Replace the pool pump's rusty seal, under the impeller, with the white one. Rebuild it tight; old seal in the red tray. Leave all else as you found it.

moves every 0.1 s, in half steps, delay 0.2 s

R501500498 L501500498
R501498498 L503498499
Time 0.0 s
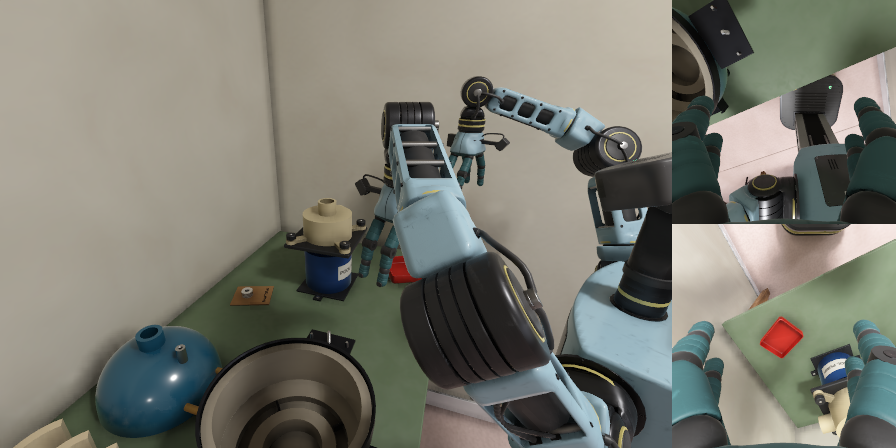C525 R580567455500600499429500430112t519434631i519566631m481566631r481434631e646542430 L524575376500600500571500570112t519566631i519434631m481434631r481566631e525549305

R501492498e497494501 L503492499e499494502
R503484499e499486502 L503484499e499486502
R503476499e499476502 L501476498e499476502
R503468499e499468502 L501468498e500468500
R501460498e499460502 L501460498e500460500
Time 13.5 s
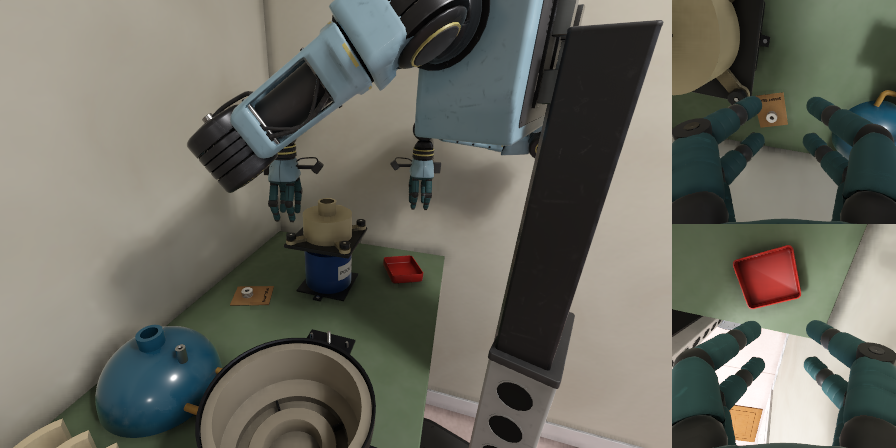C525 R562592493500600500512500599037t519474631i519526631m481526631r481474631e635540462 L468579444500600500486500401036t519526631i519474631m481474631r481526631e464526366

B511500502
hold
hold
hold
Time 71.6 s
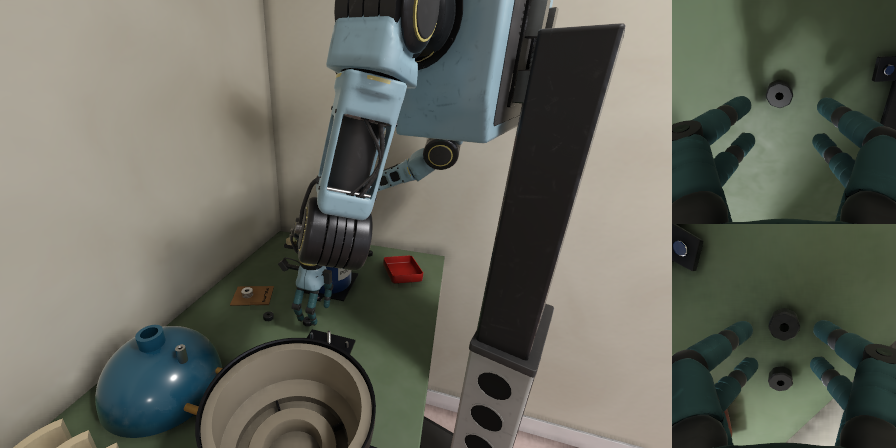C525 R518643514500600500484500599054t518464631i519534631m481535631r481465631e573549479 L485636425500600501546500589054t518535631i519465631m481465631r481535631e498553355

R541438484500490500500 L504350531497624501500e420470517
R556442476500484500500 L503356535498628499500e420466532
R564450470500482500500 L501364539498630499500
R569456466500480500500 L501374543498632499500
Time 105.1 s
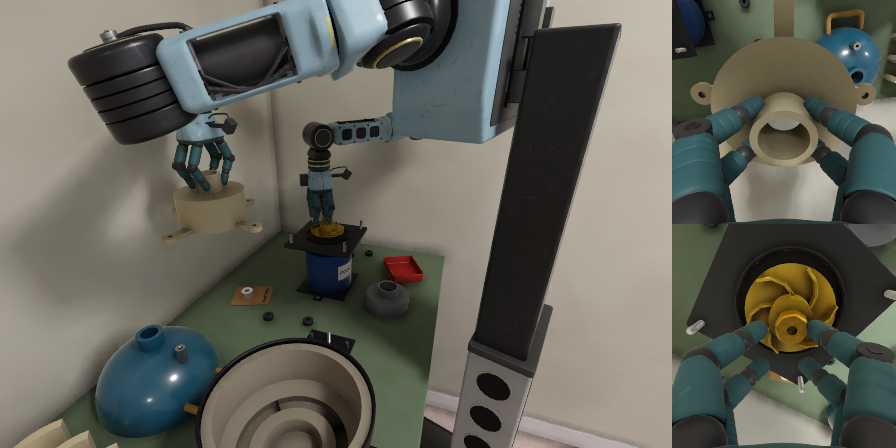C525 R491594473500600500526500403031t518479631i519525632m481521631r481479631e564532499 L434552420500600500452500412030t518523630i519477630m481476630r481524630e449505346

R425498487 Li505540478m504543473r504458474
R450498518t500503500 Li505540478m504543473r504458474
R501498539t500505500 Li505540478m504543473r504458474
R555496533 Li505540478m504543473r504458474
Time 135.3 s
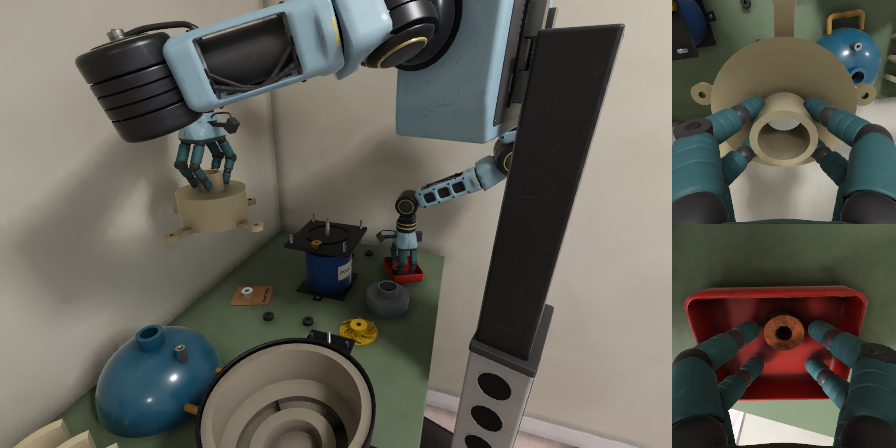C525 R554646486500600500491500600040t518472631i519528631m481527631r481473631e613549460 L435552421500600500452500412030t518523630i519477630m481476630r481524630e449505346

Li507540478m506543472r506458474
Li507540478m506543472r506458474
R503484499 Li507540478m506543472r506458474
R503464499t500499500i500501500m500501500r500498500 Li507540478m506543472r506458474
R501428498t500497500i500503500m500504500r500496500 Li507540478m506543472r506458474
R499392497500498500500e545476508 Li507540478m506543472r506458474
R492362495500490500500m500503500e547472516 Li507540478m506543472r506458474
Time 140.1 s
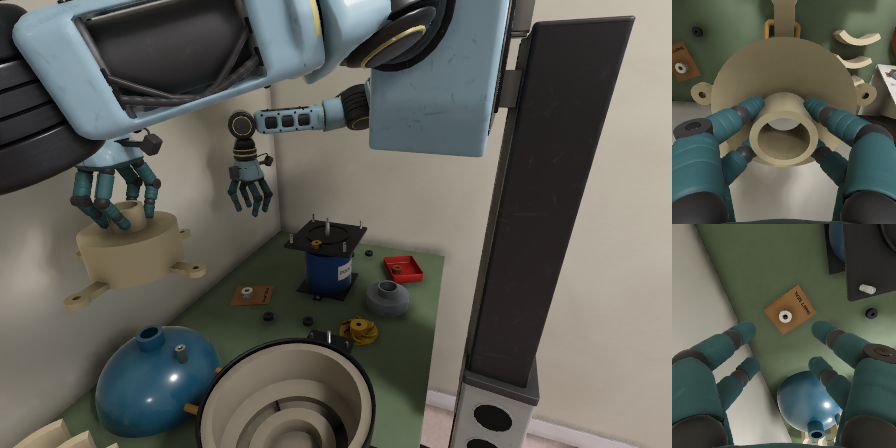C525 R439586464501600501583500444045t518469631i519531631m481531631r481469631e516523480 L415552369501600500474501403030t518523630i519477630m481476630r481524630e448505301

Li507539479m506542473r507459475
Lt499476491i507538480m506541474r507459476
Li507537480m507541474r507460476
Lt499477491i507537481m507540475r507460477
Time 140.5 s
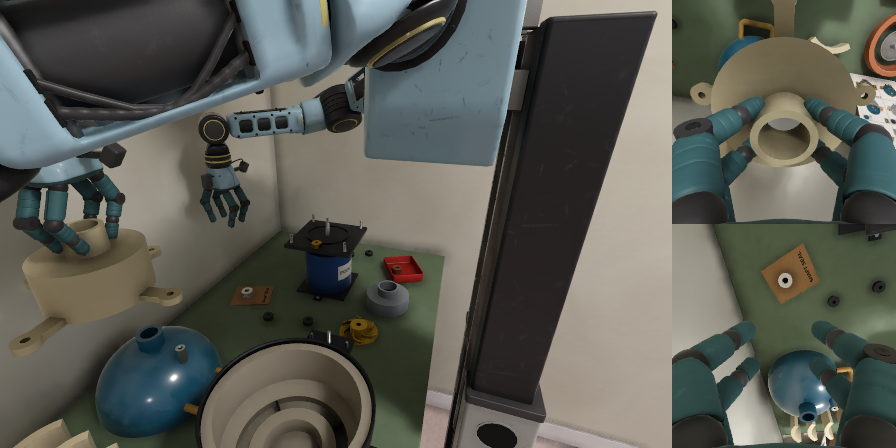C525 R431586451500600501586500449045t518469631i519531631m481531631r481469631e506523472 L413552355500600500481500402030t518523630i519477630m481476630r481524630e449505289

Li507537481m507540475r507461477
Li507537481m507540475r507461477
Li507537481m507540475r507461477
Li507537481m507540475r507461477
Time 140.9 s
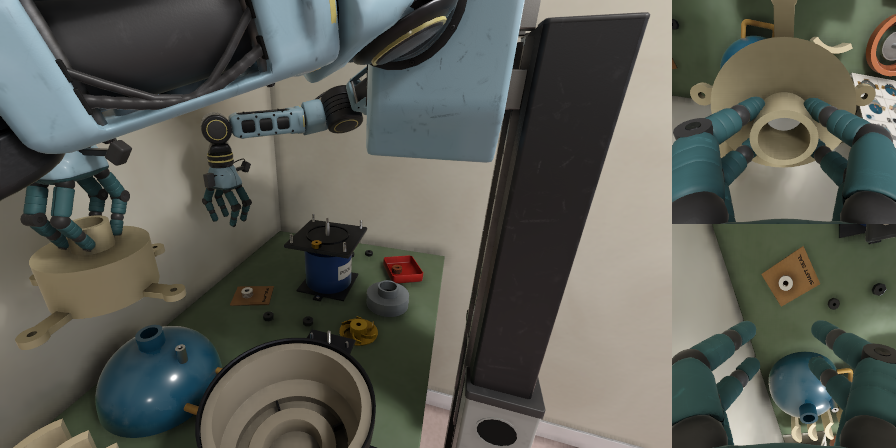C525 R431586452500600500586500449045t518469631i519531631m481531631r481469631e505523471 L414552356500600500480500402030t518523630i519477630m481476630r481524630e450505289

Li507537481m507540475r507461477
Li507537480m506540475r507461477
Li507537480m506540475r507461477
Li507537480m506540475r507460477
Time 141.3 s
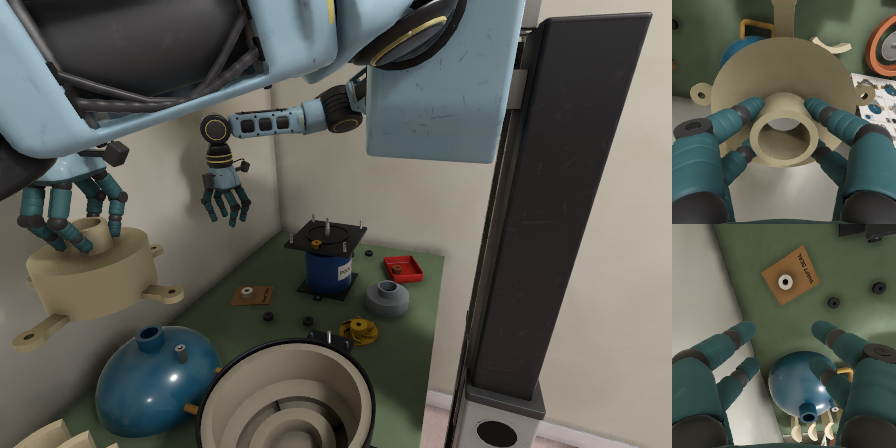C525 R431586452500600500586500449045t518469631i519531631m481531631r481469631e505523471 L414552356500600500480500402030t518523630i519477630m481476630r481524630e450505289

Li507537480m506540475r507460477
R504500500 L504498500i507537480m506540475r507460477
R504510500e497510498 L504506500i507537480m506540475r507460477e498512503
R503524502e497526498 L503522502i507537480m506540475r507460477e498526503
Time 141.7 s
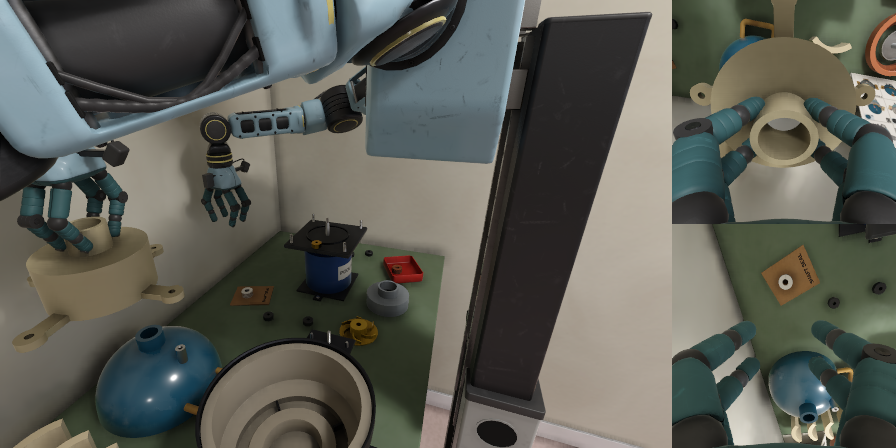C525 R431586452500600500586500449045t518469631i519531631m481531631r481469631e505523471 L413552356500600500480500402030t518523630i519477630m481476630r481524630e450505289

R503542502e497544498 L504538500i507537480m506540475r507460477e498544503
R502556501e496556495 L502554501i507537480m506541475r507460477e498556503
R503570499e497562493 L503568499i507537480m506541475r507460477e500564504
R503568499e497562493 L503566499i507537480m506540475r507460477e500564504
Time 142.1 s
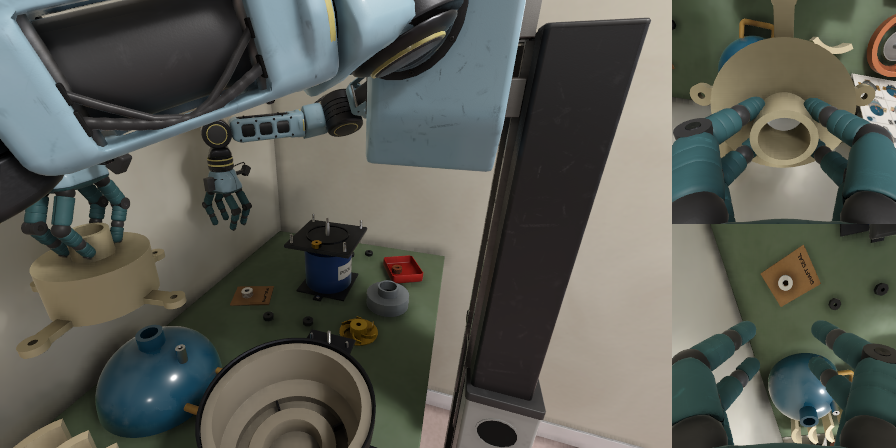C525 R431589452500600500586500449045t518469631i519531631m481531631r481469631e505526471 L414555356500600500480500402030t518523630i519477630m481476630r481524630e450508289

R504562500e498558496 L504560500i507537480m506540475r507460477e500560504
R504554500e497556498 L504552500i507537480m506540475r507460477e498556503
R504554500e497556498 L504552500i507537481m506540476r507460477e498556503
R504556500e497556498 L504552500i507537481m506540476r507460477e498558503
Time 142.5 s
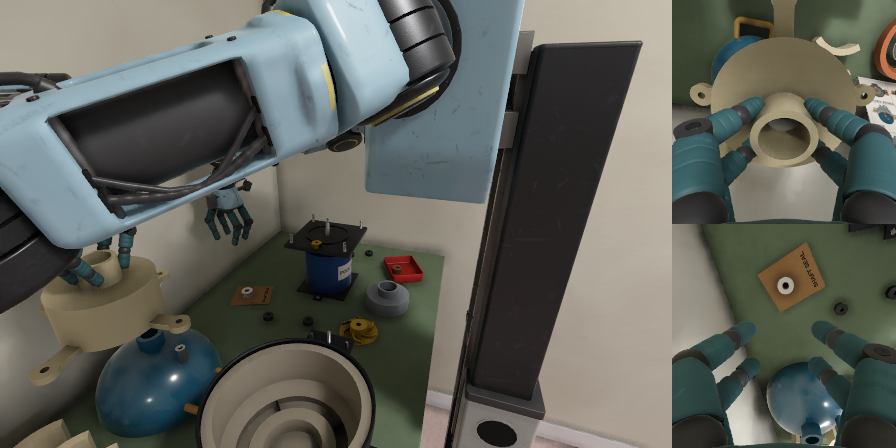C525 R431600452500600500586500449045t518469631i519531631m481531631r481469631e505536471 L413566356500600500480500402030t518523630i519477630m481476630r481524630e450518289

R502556501e495556497 L502552501i507537481m506540476r507460477e498558503
R502556501e495556497 L502552501i507537481m506540476r507460477e497558505
R502550501e497556498 L502548501i507537481m506540476r507460477e497556505
R503540499e497550501 L504536500i507537481m506540476r507460477e497550505
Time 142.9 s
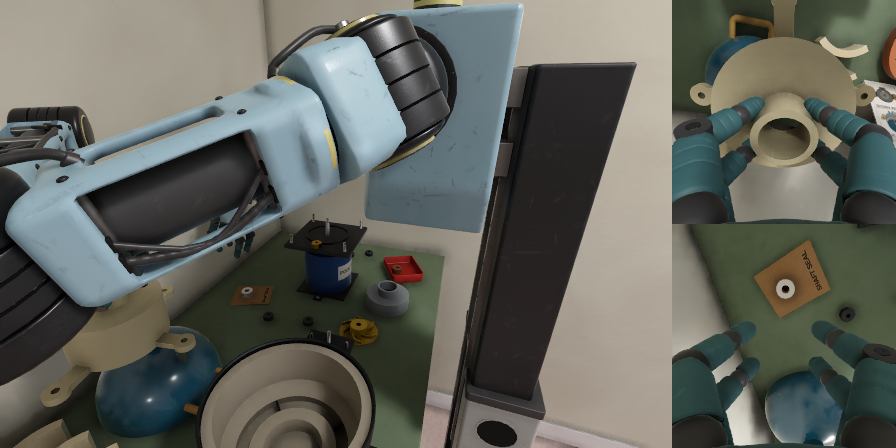C525 R431609452500600500586500449045t518469631i519531631m481531631r481469631e505545471 L414575356500600500480500402030t518523630i519477630m481476630r481524630e450527289

L504520500i507537481m506540476r507460477
Li507537481m506540476r507460477
Li507537481m506540476r507460477
R504500500 Li507537481m506540476r507460477
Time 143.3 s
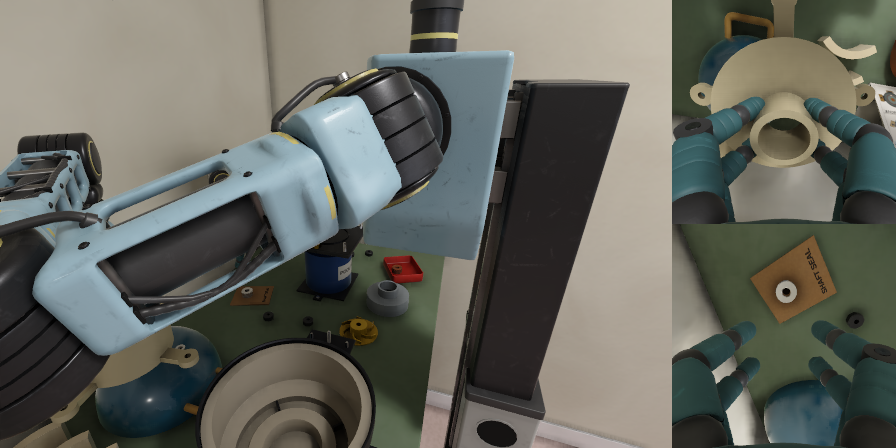C525 R431616452500600500586500449045t518469631i519531631m481531631r481469631e505553471 L413582356500600500480500402030t518523630i519477630m481476630r481524630e450535289

Li507537481m506540476r507460477
Li507537481m507540476r507460477
Li507537481m507540476r507460477
R503520502t500503499i500496499m500496499r500504499 Li507537481m507540476r507460477
R506558506t500507499i500489498m500489498r500511498 Li507537481m507540476r507460477
R506590509t500503499i500495499m500495499r500505499 Li507537481m507540476r507460477
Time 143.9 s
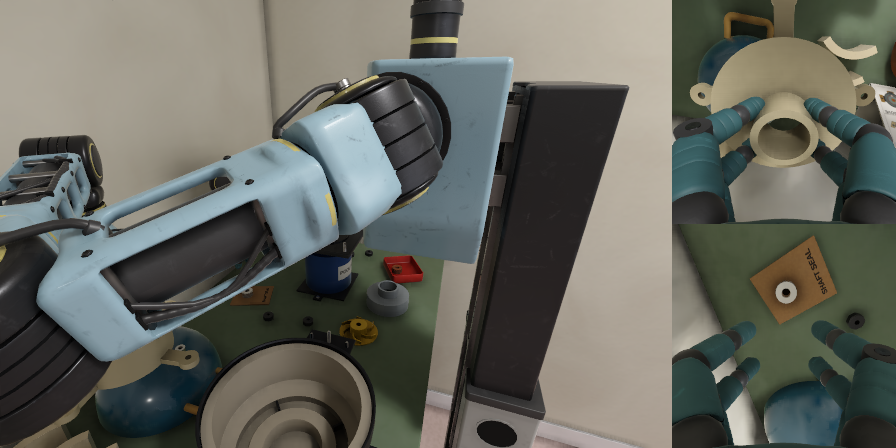C525 R431616452500600500586500449045t518469631i519531631m481531631r481469631e505553471 L414582356500600500480500402030t518523630i519477630m481476630r481524630e450536289

R505606508t500499501i500501501m500501501r500499501 Li507537481m507540476r507460477
R505590503t500497501m500505501 Li507537481m507540476r507460477
R506558502 Li507537481m507540476r507460477
Rm500502500 Li507537481m507540476r507460477
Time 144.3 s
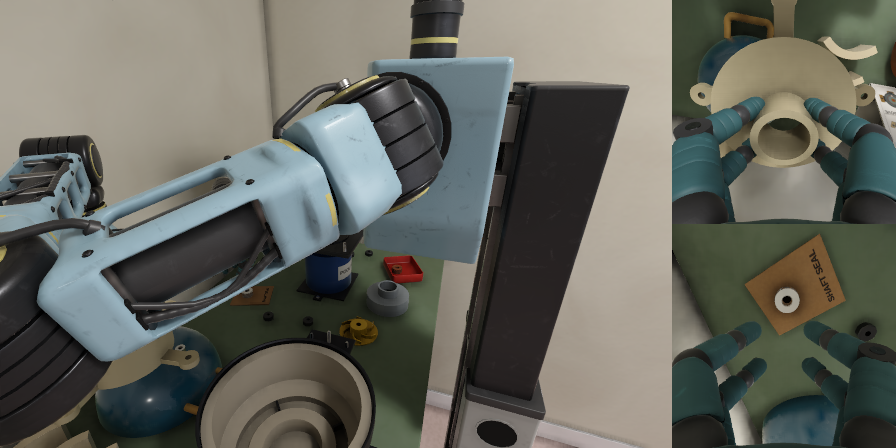C525 R431628453501600500586499449035t518473630i519525630m481525630r481475630e505556468 L414582356500600500480500402030t518523630i519477630m481476630r481524630e450536289

R504508500 Li507537481m507540476r507460477
Ri500501500 Li507537481m507540476r507460477
Li507537481m507540476r507460477
R503500499 Li507537481m507540476r507460477
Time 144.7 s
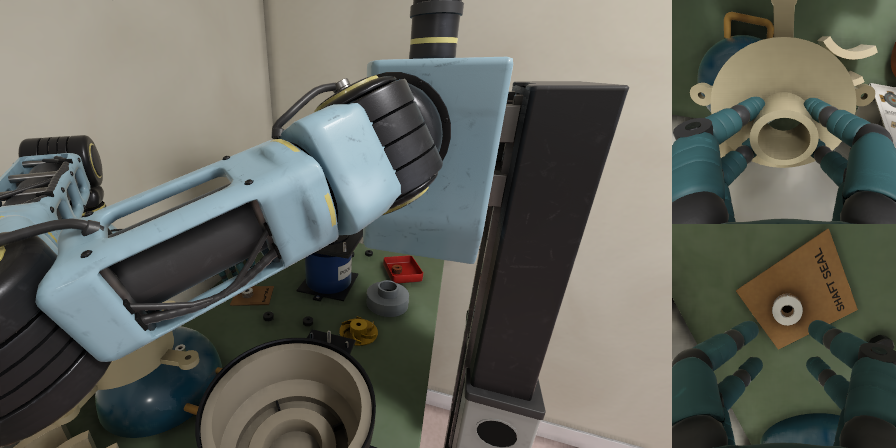C525 R432635453500600500586500449041t518471631i519528631m481529631r481472631e505558465 L414583356500600500480500402030t518523630i519477630m481476630r481524630e450536289

R506510502499502502500 Li507537480m507540476r507460477
R511524502 Li507537480m507540476r507460477
R511540502 Li507537480m507540476r507460477
R509548501 Li507537480m507540476r507460477
R507546500 Li507537480m507540476r507460477
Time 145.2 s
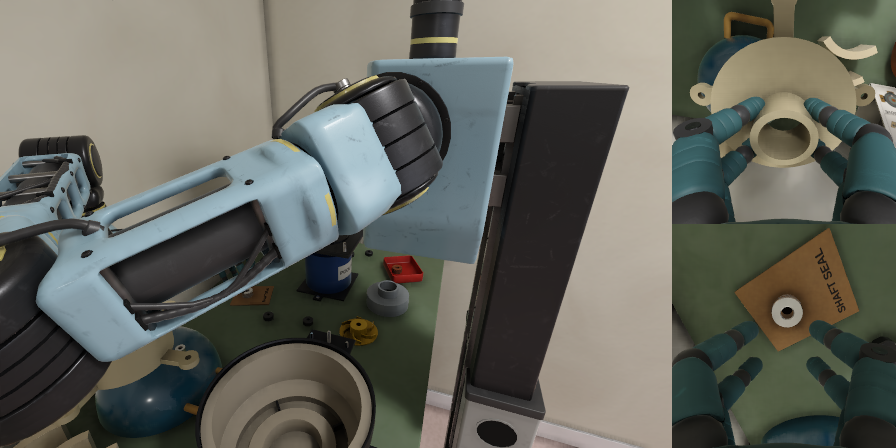C525 R432637454500600500586500449042t518471631i519529631m481529631r481472631e505559465 L414583356500600500480500402030t518523630i519477630m481476630r481524630e450536289

R504536500 Li507537480m507540476r507460477
R503524499 Li507537480m507540476r507460477
Li507537480m507540476r507460477
R503506499 Li507537480m507540476r507460477
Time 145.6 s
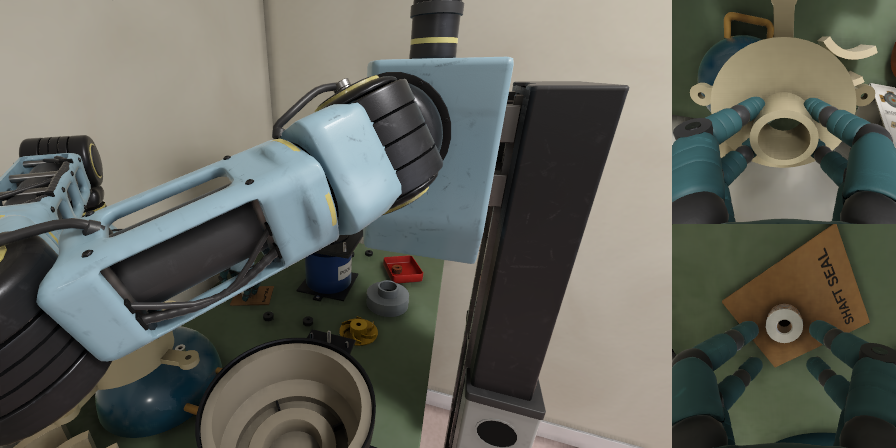C525 R433644454500600500586500448042t518471631i519529631m481529631r481472631e504560462 L414583356500600500480500402030t518523630i519477630m481476630r481524630e450536289

Lt499476490i507537480m507540476r507460477
Li507537480m507540476r507460477
Rt500505500i500495500m500495500r500506500 Li507537480m507540476r507460477
Li507537480m506540476r507460477
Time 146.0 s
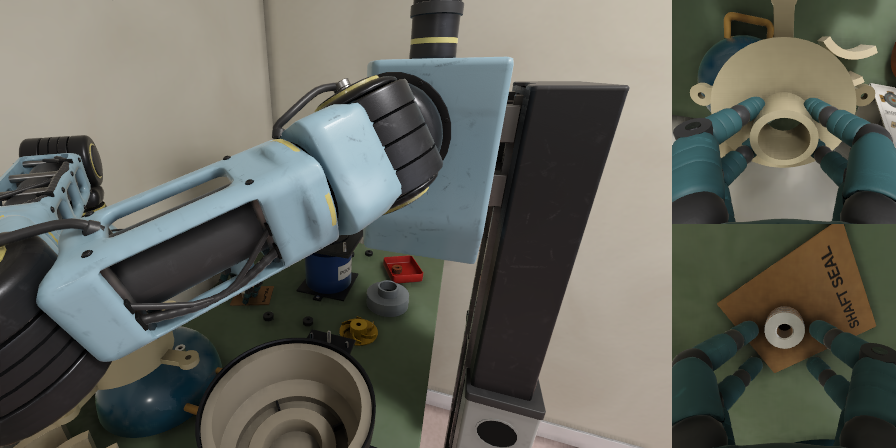C525 R433646453500600500586500448042t518471631i519529631m481529631r481472631e503560460 L414583356500600500480500402030t518523630i519477630m481476630r481524630e450536289

Rt500505500i500495500m500495500 Li507537480m506541476r507460477
Rt500505500i500495500m500495500r500506500 Li507538480m506541476r507460477
Rt500505500i500495500m500495500 Li507538480m506541476r507460477
Rt500502500i500498500m500498500r500501500 Li507538480m506541476r507460477
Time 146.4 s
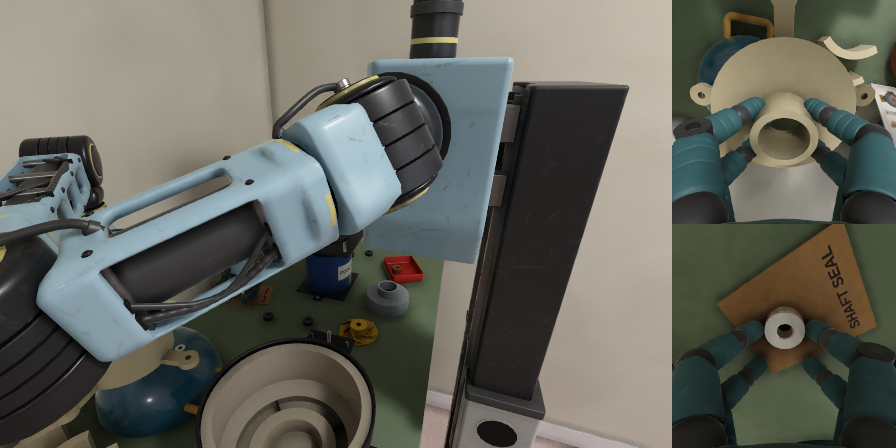C525 R433646453500600500586500448033t518476631i519525631m481525631r481477631e503561460 L414583356500600500480500402030t518523630i519477630m481476630r481524630e450536289

Rt500507497i500488496m500489496r500511496 Li507537480m506540476r507460477
Rt500515494i500476490m500478491r500523490 Li507537480m506540476r507460477
Rt500519492i500471487m500473488r500528487 Li507537480m506540476r507460477
Rt500517494i500473489m500482492r500519491 Li507537480m506541476r507460477
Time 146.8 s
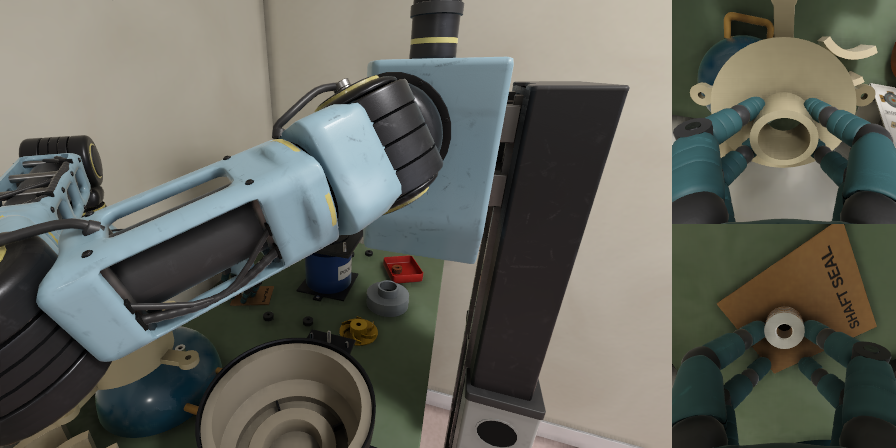C525 R433646454500600500586500448027t518479631i519522631m481520631r481481631e503561460 L414583356500600500480500402030t518523630i519477630m481476630r481524630e450536289

Rt500516495i500475490m500491496r500509496 Li507538480m506541476r507460477
Rt500513496i500478492m500494498r500506498 Li507538480m506541476r507460477
Rt500511496i500481493m500497499r500503499 Li507538480m506540476r507460477
Rt500509497i500484495m500499500r500501500 Li507537480m506540476r507460477
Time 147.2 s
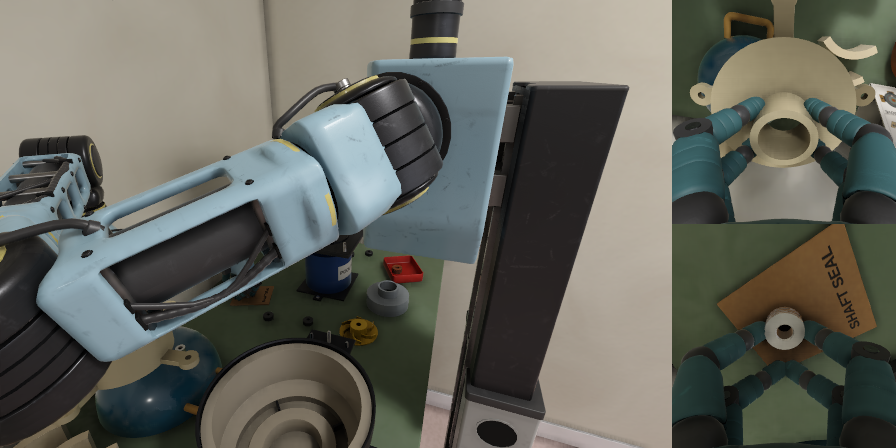C525 R433646454500600500586500448024t518481630i519521631m481507626r481495626e503561460 L414583356500600500480500402030t518523630i519477630m481476630r481524630e450536289

Rt500507498i500487496m500502501r500498501 Li507537480m506540476r507460477
Rt500506499i500489497m500504502r500496502 Li507537480m506540476r507460477
Rt500505499i500490497m500505502r500495502 Li507538480m506540476r507460477
R504496500t500505499i500491498m500505502r500495502 Li507538480m506541476r506460477
Rt500504499i500493498m500505501r500495501 Li507538480m506541476r506460477
Rm500504501r500496501 Li507538480m506540476r506460477
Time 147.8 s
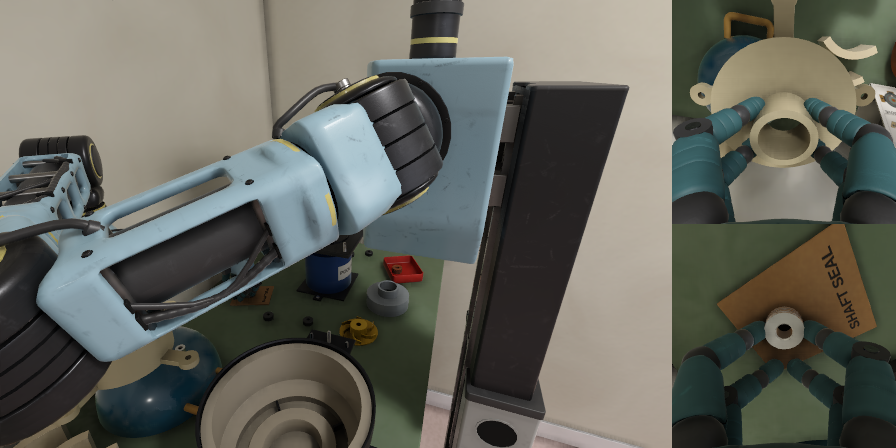C525 R433646454500600500586500448025t518480631i519521631m481511628r481491628e503561460 L414583356500600500480500402030t518523630i519477630m481476630r481524630e450536289

R504498500 Li507537480m506540476r506460477
Rt500506498i500490497m500498499r500502499 Li507537480m506540476r506460477
Rt500508498i500487496m500494498r500505498 Li507537480m506540476r506460477
Rt500509498i500486496m500493498r500507498 Li507538480m506540476r506460477
R504490500t500509497i500485495r500506498 Li507538480m506540476r506460477
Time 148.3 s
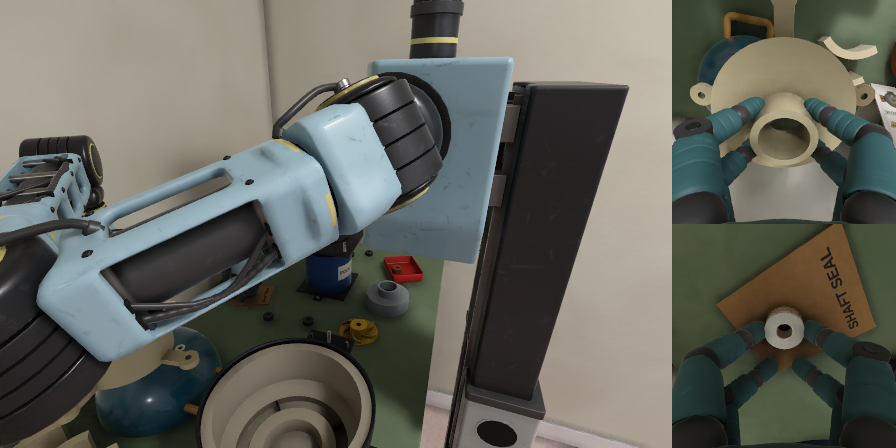C525 R433646454500600500586500448026t518480631i519521631m481515629r481487629e504561460 L414583356500600500480500402030t518523630i519477630m481476630r481524630e450536289

R504474500t500508498i500486496m500498500r500502500 Li507538480m506540476r506460477
R504448500t500506498i500489497m500502501r500498501 Li507538480m506540476r506460477
R503420499t500504499i500491498m500505502r500495502 Li507538480m506540476r506460477
R503398502t500503499i500493498m500506502r500494502 Li507537480m506540476r506460477
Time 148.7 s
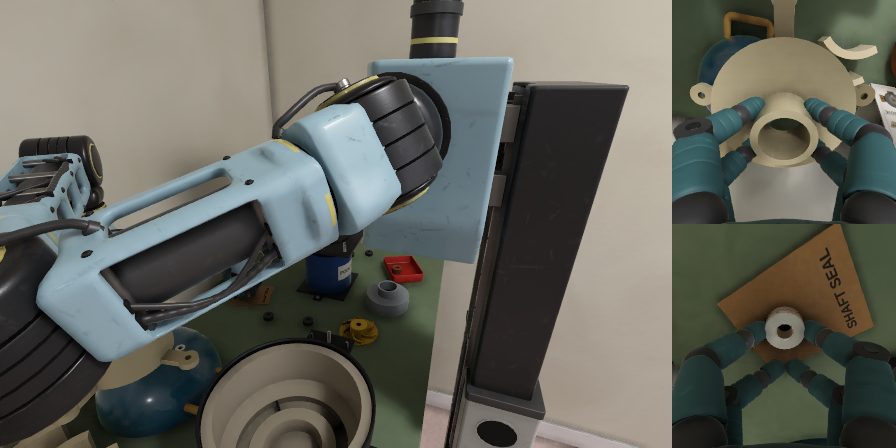C525 R433645454500600500586500448025t518480631i519521631m481509628r481493627e504560461 L414583356500600500480500402030t518523630i519477630m481476630r481524630e450536289

R503382502i500494499m500506502r500494502 Li507537480m506540476r506460477
R504384500t500503499i500495498m500505501r500495501 Li507537480m506540476r506460477
R504396500i500494499m500503501r500497501 Li507538480m506540476r506460477
R504422500t500505499i500492498m500499500r500501500 Li507538480m506540476r506460477
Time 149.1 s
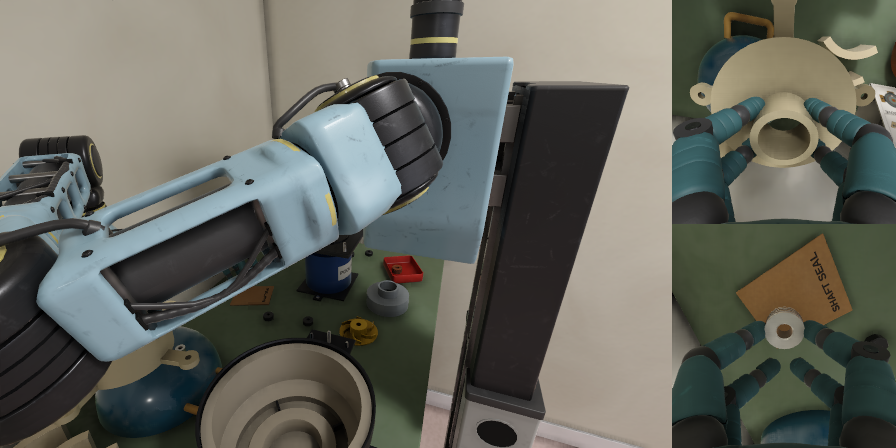C525 R433631454499600500586501448026t518480631i519522631m481514630r481488629e507558468 L414583356500600500480500402030t518523630i519477630m481476630r481524630e450536289

R504454500t500507498i500488496m500495498r500505498 Li507538480m506540476r506460477
Rt500508497i500486495m500492497r500508497 Li507538480m506540476r506460477
Rt500507498i500487496m500495498r500505498 Li507538480m506540476r506460477
Ri500489497m500499500r500501500 Li507537480m506540476r506460477
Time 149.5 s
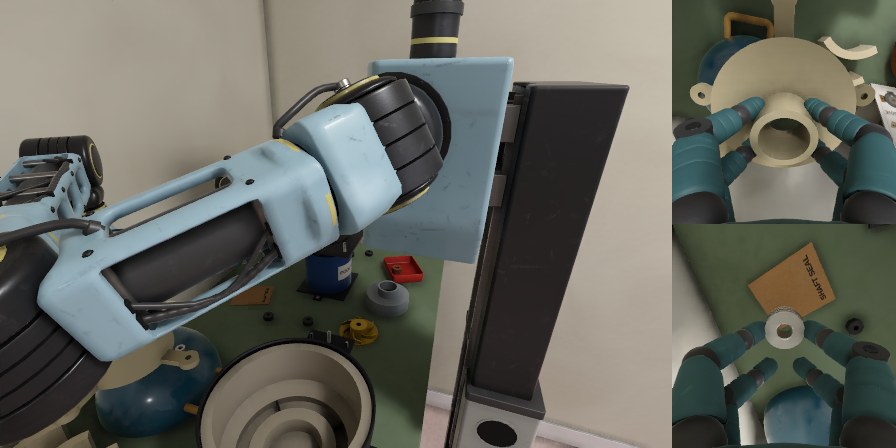C525 R433617454499600500586501448026t518480631i519522631m481515630r481487630e508554473 L414583356500600500480500402030t518523630i519477630m481476630r481524630e450536289

R503498499t500506499i500490497 Li507537480m506540476r506460477
Rt500505499i500491498m500503501r500497501 L503494499i507537480m506540476r506460477
R503490499i500492498m500503501r500497501e494488498 L503488499i507538480m506540476r506460477e498492503
R503478499t500504499i500493498m500504501r500496501e496474500 L503474499i507538480m506540476r506460477e498480503
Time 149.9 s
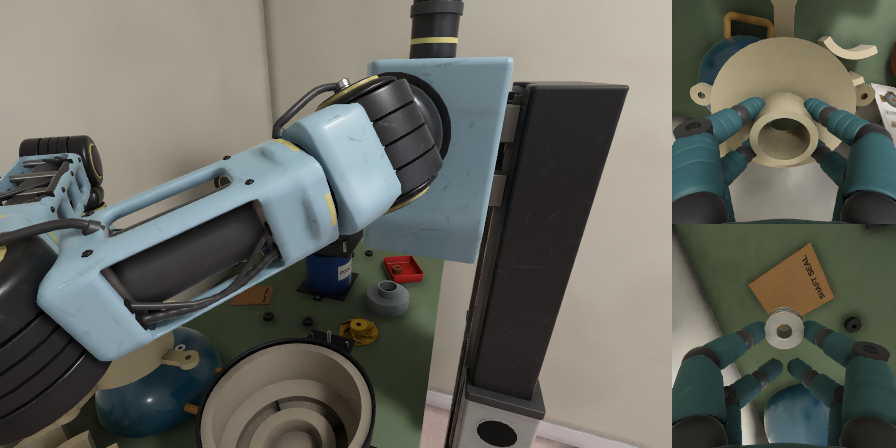C525 R433616454500600500586500448025t518480631i519521631m481511628r481491628e508554473 L414583356500600500480500402030t518523630i519477630m481476630r481524630e450536289

R504460500i500494498m500504501r500496501e496458500 L503458499i507538480m506540477r506460477e498462503
R504444500t500503499e496446500 L504442500i507538480m506540477r506460477e498448503
R504430500t500504499i500493498m500501500r500499500e496440500 L504428500i507538480m506540477r506460477e497440505
R503432499t500506498i500490497m500497499r500503499e496438500 L504428500i507537480m506540477r506460477e497440505
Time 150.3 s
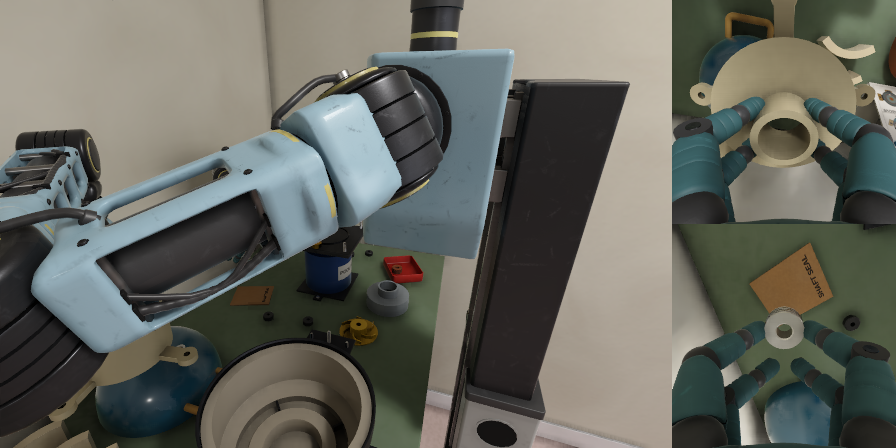C525 R433614454500600500586500448026t518480631i519521631m481514629r481488629e507551473 L413580356500600500480500402030t518523630i519477630m481476630r481524630e450533289

R503436499t500508498i500488496m500494498r500506498e495440497 L503434502i507537480m506540477r506460477e497442505
R503440499i500486496m500494498r500506498e495440497 L503438502i507537480m506540477r506460477e497442505
R503438499t500508498e495440497 L502438501i507538480m506540477r506460477e498442503
R503438499i500487497e497442498 L503436499i507538480m506540477r506460477e498442503
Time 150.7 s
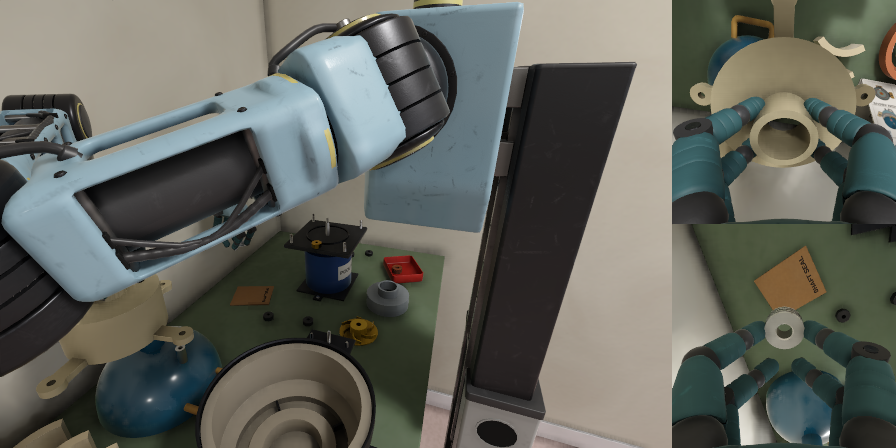C525 R433603454500600500586500448025t518480631i519521631m481514629r481488629e507542474 L414569356500600500480500402030t518523630i519477630m481476630r481524630e449524289

R504440500t500507498i500489497m500501501r500499501e497444498 L503438499i507538480m506540477r506460477e498444503
R504444500t500505499i500491498m500504502r500497502e496444495 L504440500i507537480m506540477r506460477e498444503
R503446502t500504499i500493498m500505502r500495502e496444495 L504444500i507537480m506540477r506460477e498444503
R502454501t500503499i500494498m500505501r500495501e495444492 L504452500i507537480m506540477r506460477e501446503
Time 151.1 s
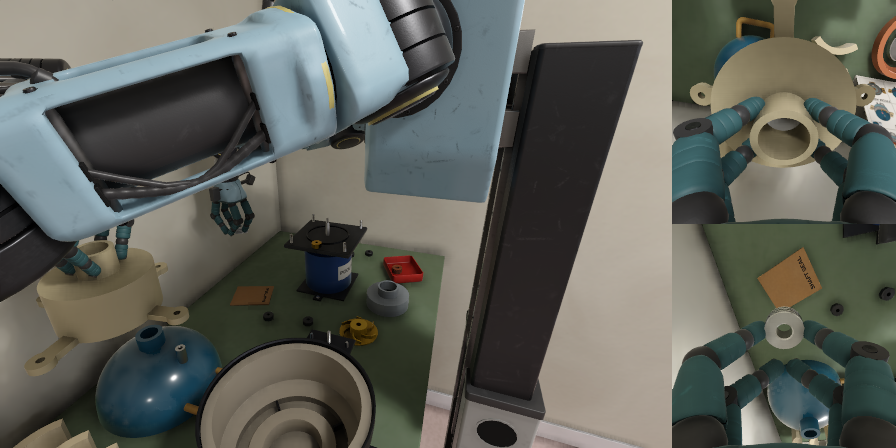C525 R433594454500600500586500448025t518480631i519521631m481510628r481492627e507532474 L413560356500600500480500402030t518523630i519477630m481476630r481524630e449515289

R503468499i500495498m500505501r500495501e494458494 L504466500i507538480m506540477r506460477e501460503
Rt500503499i500496499r500496501 Li507538480m506540477r506460477
Rt500504499i500494498m500501500r500499500 L503490499i507538480m506540477r506460477
Rt500507499i500489497m500495499r500505499 Li507538480m506540477r506460477
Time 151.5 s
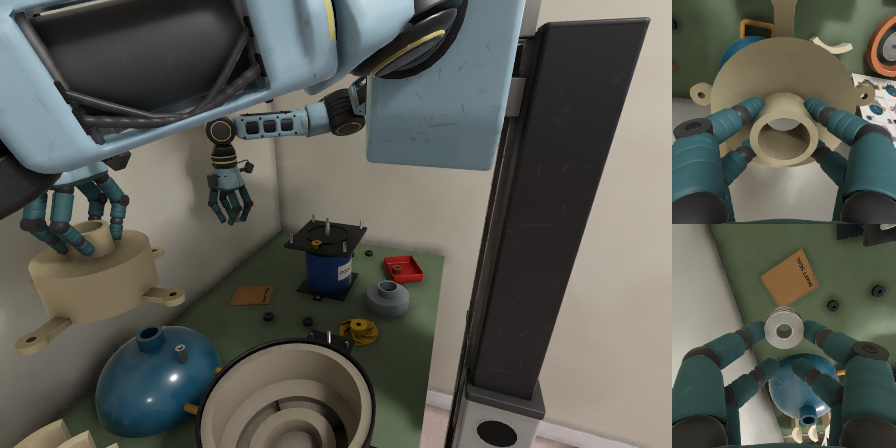C525 R433586454500600500586500448026t518479631i519521631m481515630r481487629e507524473 L414553356500600500480500402030t518523630i519477630m481476630r481524630e450506289

R503496502t500509497i500485495m500491497r500509497 Li507537480m506540477r506460477
Rt500509497 Li507537480m506540477r506460477
Rt500507498i500487496m500497499r500503499 Li507537480m506540477r506460477
Rt500505499i500490497m500503501r500497501 Li507538480m506540477r506460477 B500499499
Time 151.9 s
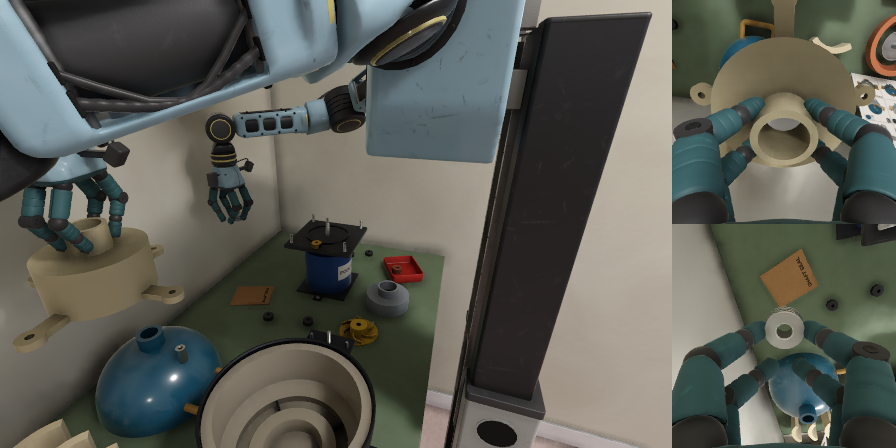C525 R433586454500600500586500448025t518480631i519521631m481513629r481489629e507523473 L413552356500600500480500402030t518523630i519477630m481476630r481524630e450505289

Rt500504499i500492498m500506502r500494502 Li507538480m506540477r506460477 B499493490
Rt500503499i500494498m500506502r500494502 Li507538480m506540477r506460477 B497481474
Ri500495499m500505502r500495502 Li507538480m506540477r506460477 B493468456
Rt500503499m500504501r500496501 Li507537480m506540477r506460477 B491458443
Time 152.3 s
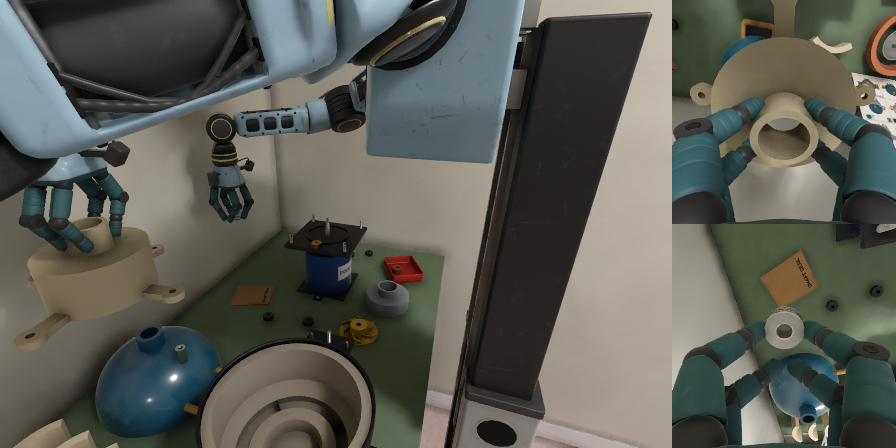C525 R434585455500600500585500448025t518480631i519521631m481512629r481490628e509523475 L413552357500600500480500402030t518523630i519477630m481476630r481524630e449505290

Ri500494498m500502500r500498500 Li507537480m506540477r506460477 B490452436
Rt500504499i500492498m500499500r500501500 Li507537480m506540477r506460477 B490451435
Rt500506498i500490497m500496499r500504499 Li507538480m506540477r506460477 B490456440
Rt500508498i500487496m500493498r500507498 Li507538480m506540477r506460477 B492466452
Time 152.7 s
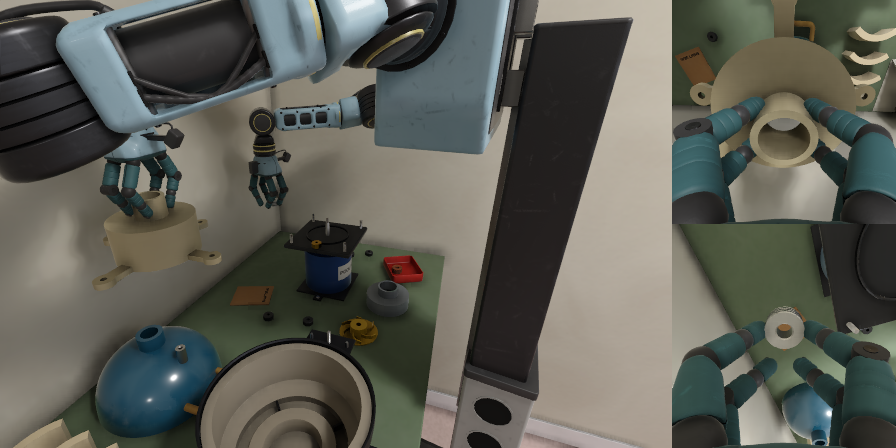C525 R457586485500600500576500435026t518480631i519522631m481517630r481486630e535523492 L422552392500600500465500406030t518523630i519477630m481476630r481524630e447505319

Li507538480m506540477r506460477 B495478469
Rt500507498i500488497m500497499r500503499 Li507538480m506540477r506460477
Rt500505498i500491497m500501500r500499500 Li507537480m506540477r506460477
Rt500504499i500492498m500504501r500496501 Li506537480m506540477r506460477
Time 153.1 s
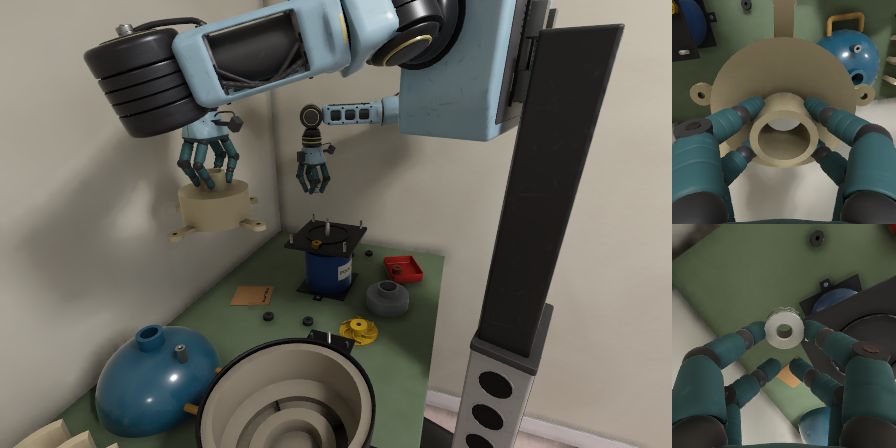C525 R484586509499600499566500425025t518480631i519521631m481511629r481491628e560523505 L437551422500600499452499412030t518523630i519477630m481476630r481524630e450505345

Rt500503499i500494498m500505501r500495501 Li506537480m506540477r506460477
Rm500505502r500495502 Lt499475490i506538480m506540477r506460477
Rt500505499i500493498m500502501r500498501 Li506538480m506540477r506460477
Rt500507498i500489497m500497499r500503499 Li506538480m506540477r506460477
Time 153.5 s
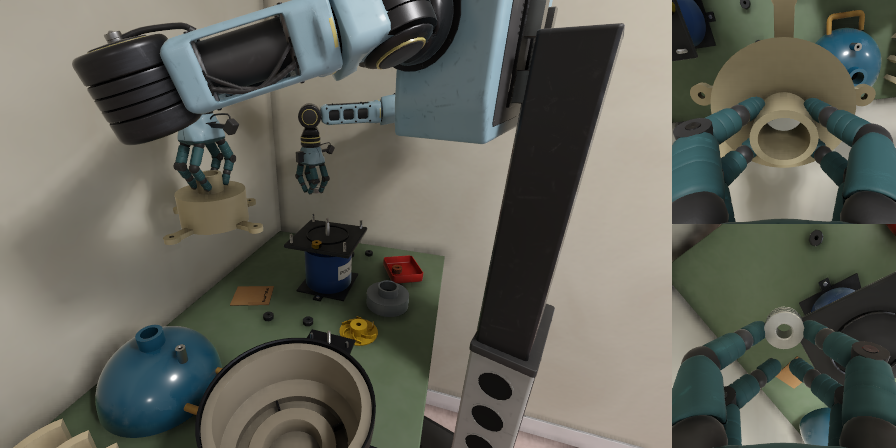C525 R482585508500600500566500425026t518479631i519521631m481513629r481489629e560523505 L434552420501600500452500412030t518523630i519477630m481476630r481524630e450505346

Rt500508498i500487496m500494498r500506498 Li506537480m506540477r506460477
Rr500505498 Lt499476490i506537480m506540477r506460477
Rt500507498i500489496m500498499r500502499 Li506537480m506540477r506460477
Rt500506498i500490497m500501500r500499500 Li506537480m506540477r506461477
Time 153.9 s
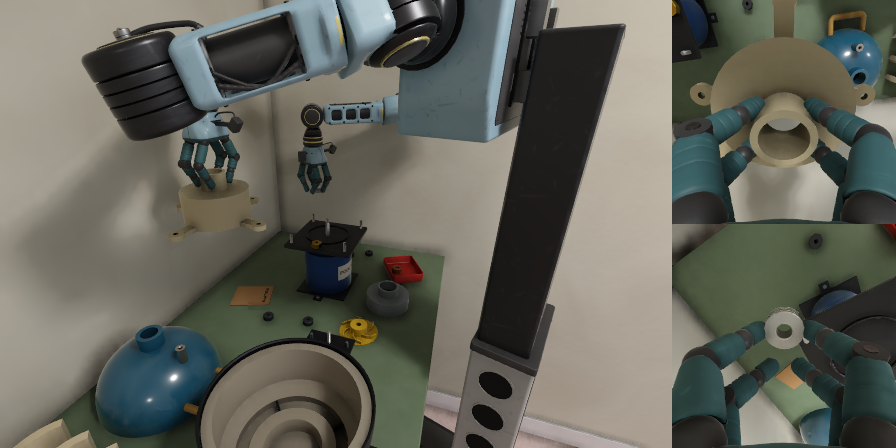C525 R484585509499600500566500425025t518480631i519521631m481513629r481489629e560523505 L436552421500600500452500412030t518523630i519477630m481476630r481524630e450505346

Rt500504499i500492498m500504501r500496501 Li506537480m506540477r506460477
Ri500494499m500505502r500495502 Lt500475490i506538480m506540477r506460477
Ri500493498 Li506538480m506540477r506460477
R497500479500508500500t500505498i500491497m500501500r500500501 Li506538480m506540477r506460477
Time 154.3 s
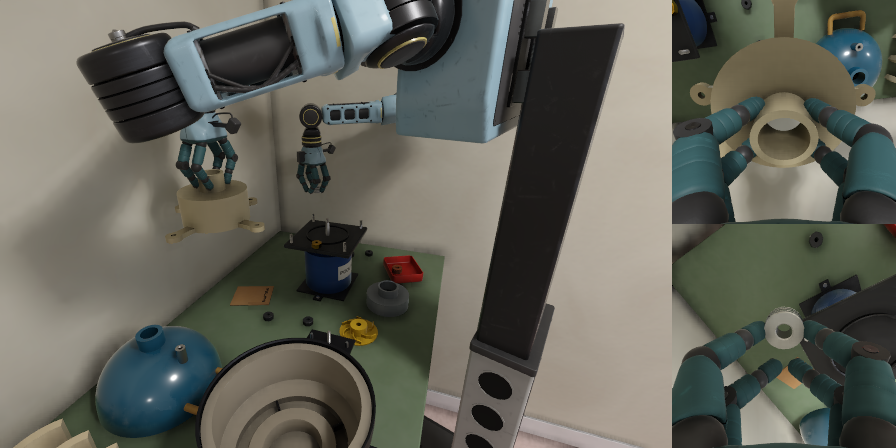C525 R483585508500600500566500425025t518480631i519521631m481512628r481490628e560523505 L435552421500600500452500412030t518523630i519477630m481476630r481524630e450505346

R486502448500520500500i500490497m500498499r500502499 Li506538480m506540477r506460477
R483504408500536500500m500498499r500502499 Li506537480m506540477r506460477
R488508378500550500500t500507499i500489497m500497499r500503499 Li506537481m506540478r506461478
R506508361500558500500t500509498i500485495m500494498r500506498 Lt499476490i506537481m506539478r506461478
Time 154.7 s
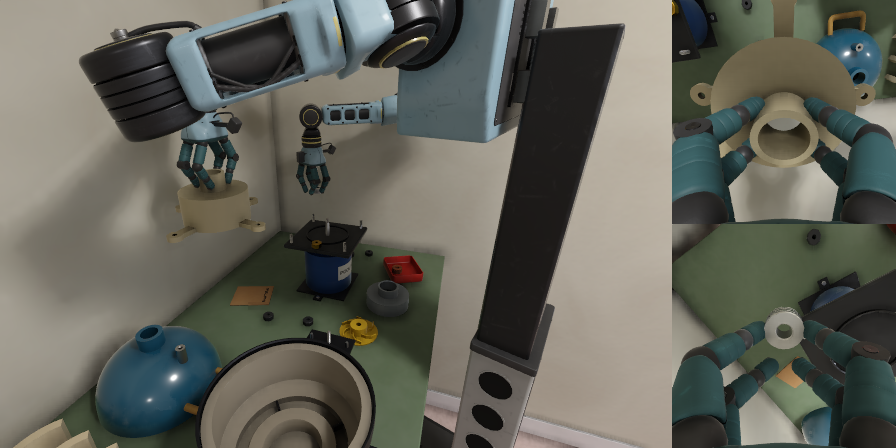C525 R483586506500600500564500423026t518480631i519521631m481514629r481488630e560523504 L435552421500600500452500412030t518523630i519477630m481476630r481524630e450505346

R527510358500562500500t500510497i500484494m500493497r500507497 Li507537481m506539478r506461478
R545508375499558502500t500509497i500485495m500496498r500504498 Li507537481m506539478r506461478
R553506396499550502500t500507498i500489496m500501500r500499500 Li507537481m506539478r506461478
R548504429497534501500t500505499i500491498m500505502r500495502 Li506537480m506540477r506460477
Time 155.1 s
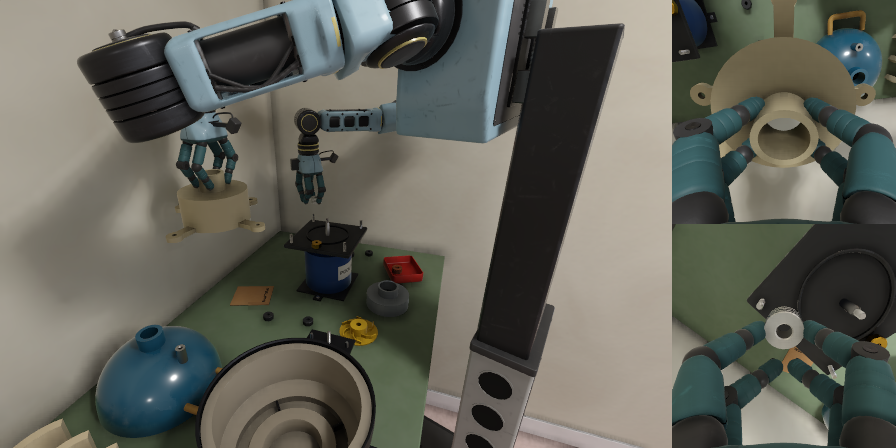C525 R482587486500600501539500408025t518480631i519521631m481510628r481492628e558529499 L435552421500600500452500412030t518523630i519477630m481476630r481524630e450505346

R532502461498520499500t500504499i500493498m500506502r500494502 Li506537480m506540477r506460477
Ri500493498m500506502r500494502 Li506537480m506540477r506460477
Rt500503499i500494498 Li506537480m506540477r506460477
Rt500504499i500493498m500502501r500498501 Li506537480m506540477r506460477
